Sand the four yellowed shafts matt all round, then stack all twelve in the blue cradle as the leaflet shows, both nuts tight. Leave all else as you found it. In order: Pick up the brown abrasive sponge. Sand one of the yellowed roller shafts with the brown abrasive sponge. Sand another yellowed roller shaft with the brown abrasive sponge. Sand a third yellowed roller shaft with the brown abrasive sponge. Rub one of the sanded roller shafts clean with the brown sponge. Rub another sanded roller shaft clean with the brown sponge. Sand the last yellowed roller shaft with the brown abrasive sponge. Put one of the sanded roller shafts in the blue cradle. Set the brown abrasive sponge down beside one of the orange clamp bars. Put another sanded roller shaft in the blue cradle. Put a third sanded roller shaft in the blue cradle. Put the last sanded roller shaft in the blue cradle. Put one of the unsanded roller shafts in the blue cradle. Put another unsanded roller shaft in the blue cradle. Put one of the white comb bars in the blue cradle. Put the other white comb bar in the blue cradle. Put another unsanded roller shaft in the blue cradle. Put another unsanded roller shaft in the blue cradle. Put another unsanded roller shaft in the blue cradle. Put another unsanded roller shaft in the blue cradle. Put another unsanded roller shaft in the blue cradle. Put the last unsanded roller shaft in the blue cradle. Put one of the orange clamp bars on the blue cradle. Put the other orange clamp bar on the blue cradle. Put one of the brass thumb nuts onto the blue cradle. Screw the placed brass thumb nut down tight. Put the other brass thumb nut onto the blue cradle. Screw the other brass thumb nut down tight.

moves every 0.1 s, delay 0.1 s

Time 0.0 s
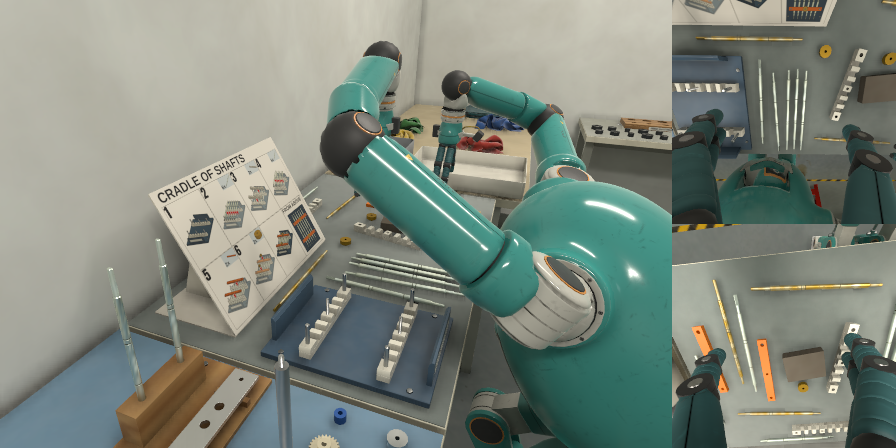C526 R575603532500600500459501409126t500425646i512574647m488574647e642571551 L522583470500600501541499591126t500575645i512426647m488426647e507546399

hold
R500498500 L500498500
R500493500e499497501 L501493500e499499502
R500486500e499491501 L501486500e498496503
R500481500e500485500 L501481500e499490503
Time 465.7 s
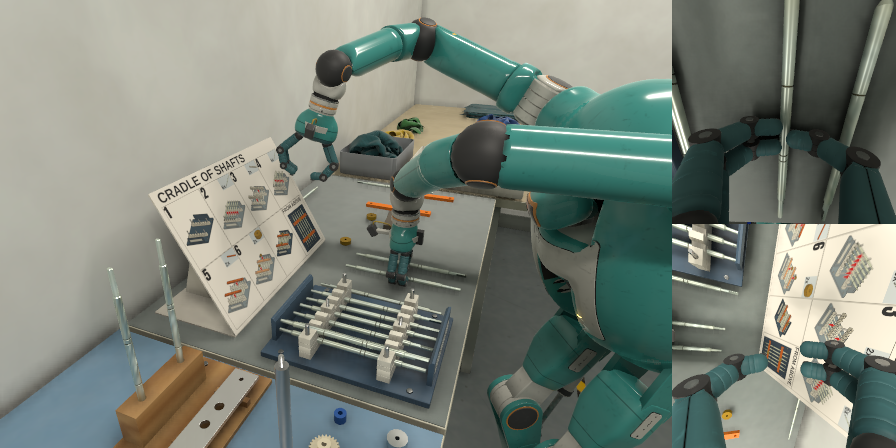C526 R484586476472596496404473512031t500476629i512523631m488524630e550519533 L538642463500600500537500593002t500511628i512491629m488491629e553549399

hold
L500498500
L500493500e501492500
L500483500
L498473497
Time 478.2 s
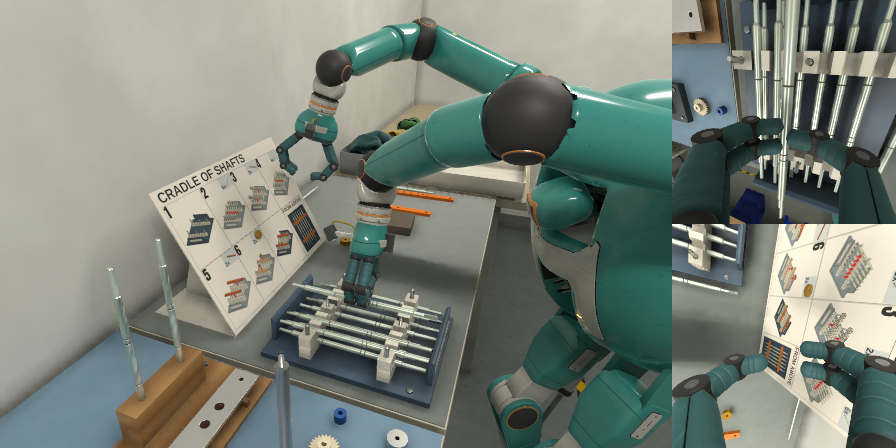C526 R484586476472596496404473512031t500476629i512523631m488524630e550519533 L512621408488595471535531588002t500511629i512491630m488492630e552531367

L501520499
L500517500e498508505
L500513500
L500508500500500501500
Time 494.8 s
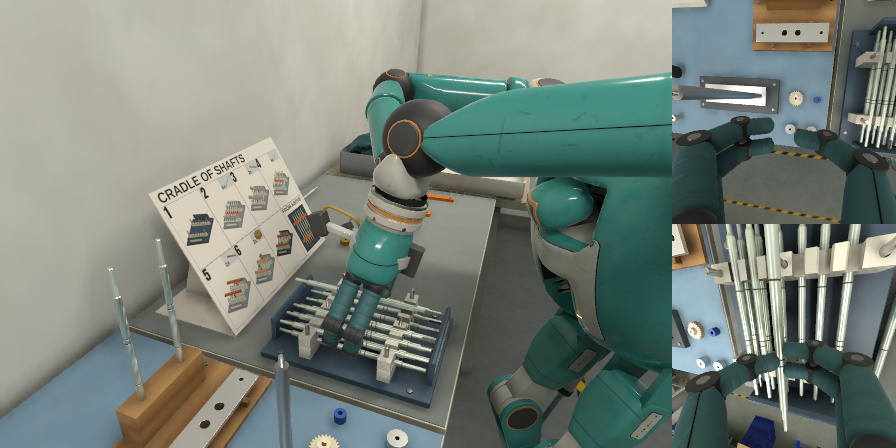C526 R521620410489595471535531588002t500487629i512506630m488506631e532544499 L505586347473596496535514593019t500518629i512483631m488483630e586518314

hold
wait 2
R502505502
R503510504
R504516506500501501500
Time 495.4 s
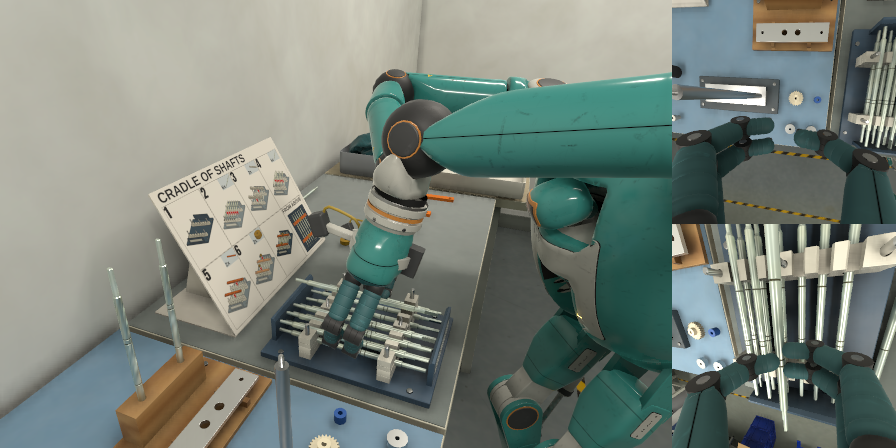C526 R522621410489595471536531588002t500487629i512506630m488506631e532545499 L505586347473596496535514593019t500518629i512483631m488483630e585518314

R504519505
R503517503
R501512501
R500508500
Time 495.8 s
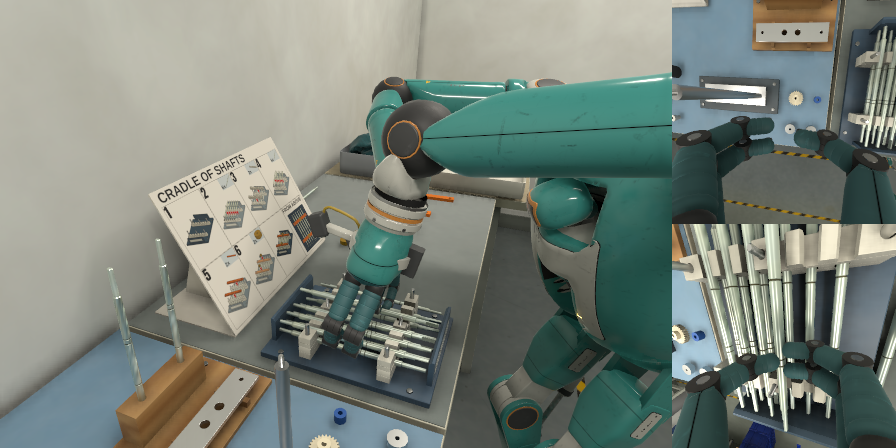C526 R523628412488595471536531588002t500487629i512506630m488506631e532549500 L505586347473596496535514593019t500518629i512483631m488483630e585518314

R500506500
hold
hold
hold
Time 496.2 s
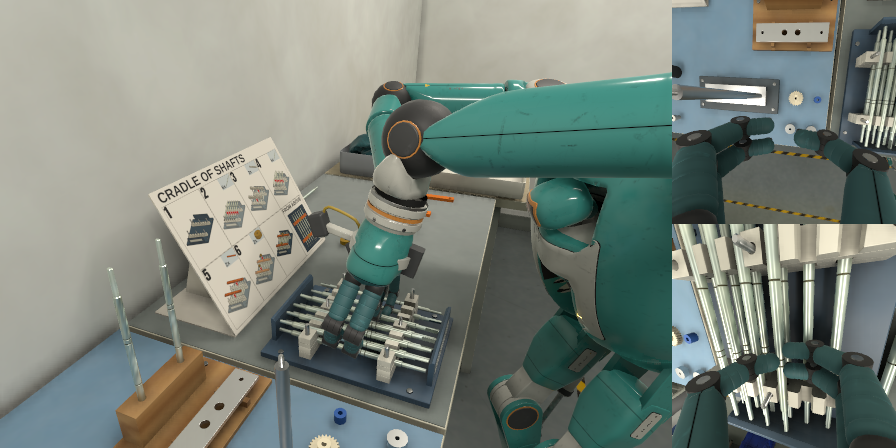C526 R523630412488595471536531588002t500487629i512506630m488506631e532550500 L505586347473596496535514593019t500518629i512483631m488483630e585518314

R500500500t500509495i500491494m500491495
Rt500500499i500499500m500499500
Rt500498500i500501500m500501500
Rt500497500i500503500m500503500
Rt500497500i500504500m500504500
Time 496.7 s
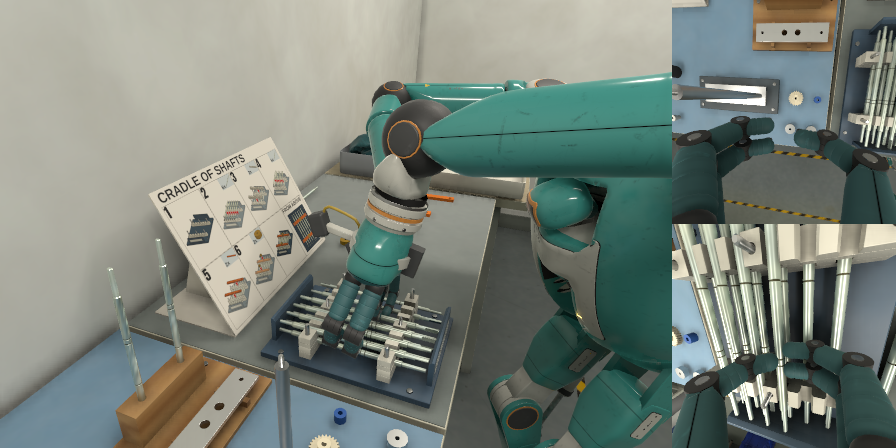C526 R523630412488595471536531588005t500485630i512507631m488507631e532550500 L505586347473596496535514593019t500518629i512483631m488483630e585518314

Rt500494500i500510500m500510500
Rt500495500i500508500m500508500
Rt500499500
Rt500502500
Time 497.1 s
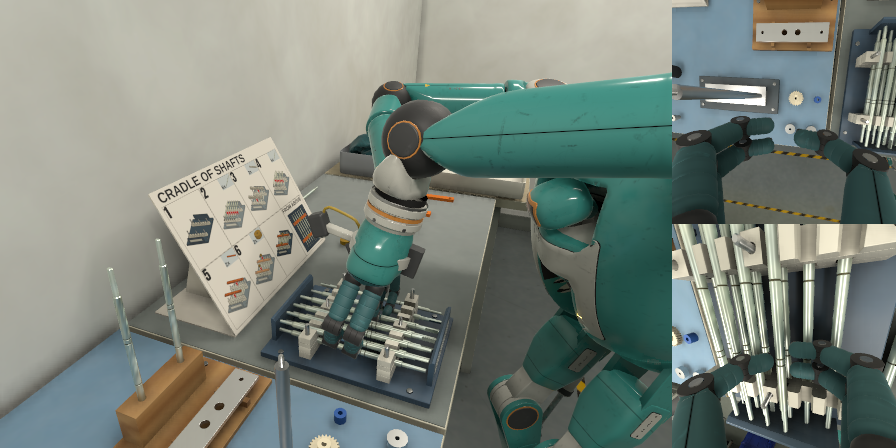C526 R523630412487595471536531588019t500480630i512515631m488515631e532550500 L505586347473596496535514593019t500518629i512483631m488483630e585518314

hold
hold
hold
R500496501 L500493498500500501500
R501490503 L499483495e507492499
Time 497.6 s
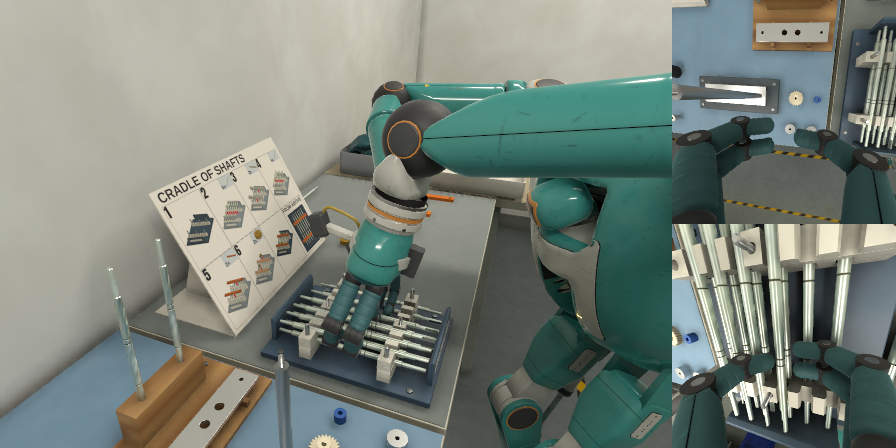C526 R523630412488595471536531588018t500482630i512517631m488517631e532550500 L505586347473596495535514593019t500518629i512483631m488483630e586518314

R502481504 L499468491499500502500e509488500
R502475507500502499500t500496500i500504500m500504500 L499455487498500502500e511486500
R499475514499511496500t500488500i500512500m500512500 L499449485498500502500e511487500
R493474521497523494500t500483504i500520507m500520507 L497445483498500504500e510486501
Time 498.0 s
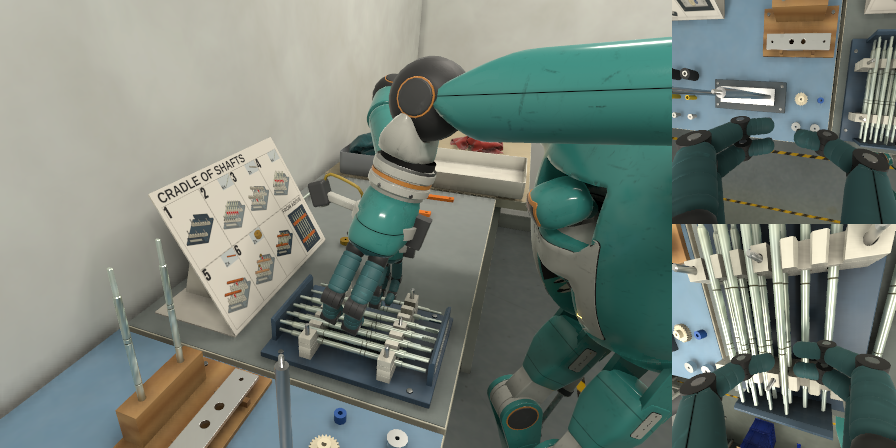C526 R523622415488595472539531587021t500480630i512518631m488518631e533544505 L505571342470595494535517592019t500518629i512483631m488483630e590512314

R490482530496533492500t500481511i500525515m500525515 L497457474497500505500e513491497
R488487536495539490500t500480515i500519514 L497470464496500506500
R488489538494541489500 L496483454495499508500
R487488538493542489500i500504503m500504503e515492534 L494488449494499510500
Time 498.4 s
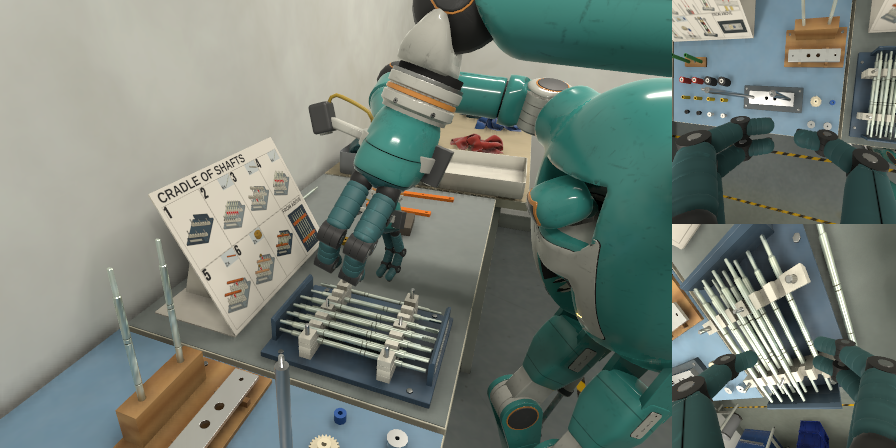C526 R519614428486595473580527554070t500457642i512544645m488544645e537541519 L503554329462592490533524591019t500518629i512483631m488483630e597511311

R487488538493542489500e516490532 L495478454495499508500
R487488538494542490500 L497465464496500507500
R488489539494542490500 L498468477497500505500
R488488538493542490500 L498477486498500503500
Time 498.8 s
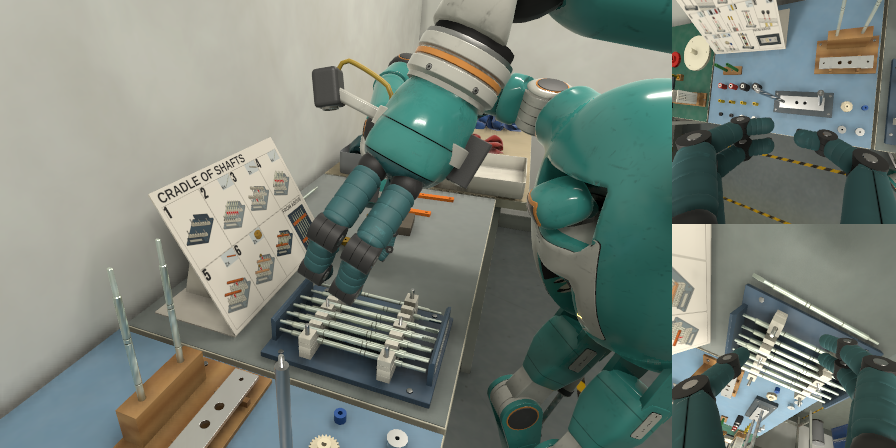C526 R513609445483595473599515493077t500453646i512546646m488546647e544537532 L502543311452586484529533590019t500518629i512483631m488483630e601511309

R487489538492542490500 L499490494
R487488538492542490500e521490524 L500497498
R487488539492542490500
R487488538492541491500
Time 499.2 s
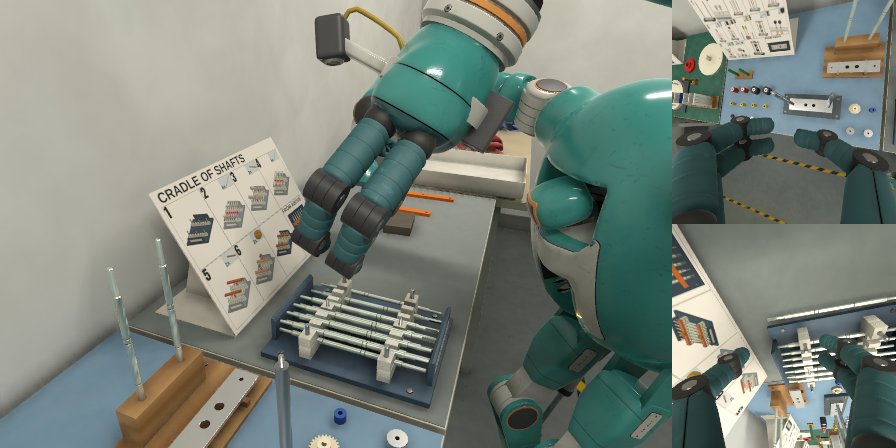C526 R507604461481595474575497434077t500453646i512546647m488546647e553534543 L501538308451585483529535589019t500518629i512483631m488483630e601510309

R488490536492540491500
R489490533493537492500
R492492525495527494500
R495495516496517496500
